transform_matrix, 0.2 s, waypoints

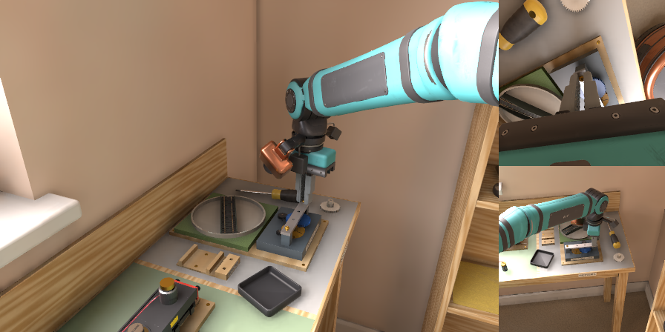R 504 -524 75, 1 0 -100, -97 26 -1, 8. Camera 338 214 494, 34 -84 -42, -93 -37 -1
matrix: -0.262 -0.965 0.007 0.504 -0.965 0.262 -0.003 -0.524 0.001 -0.008 -1.000 0.075; gripper: 0.008

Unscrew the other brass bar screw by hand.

matrix: 0.298 -0.955 0.002 0.504 -0.955 -0.298 0.002 -0.525 -0.001 -0.003 -1.000 0.076; gripper: 0.000
